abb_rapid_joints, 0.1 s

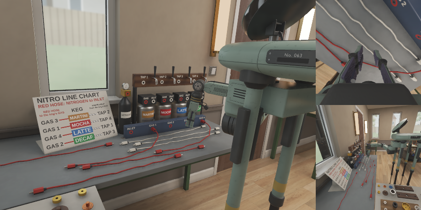R joints 76 95 -83 112 98 -87 -6, 680 -133 845, 11 9 -99, 68 -73 1, 29. Torso joints 598. Base. Camera -259 665 1271, 83 -49 -25, -50 -87 5
MoveAbsJ [76.3,95.1,-82.5,112.1,97.8,-87.0,-6.2], vmax, fine, tool0;
g_MoveTo 29.4;
Set_torso [597.9];
Set_base [0.0,0.0,0.0];

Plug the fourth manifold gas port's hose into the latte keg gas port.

MoveAbsJ [73.1,94.7,-81.9,117.7,98.8,-86.8,-7.5], vmax, fine, tool0;
Set_torso [602.3];
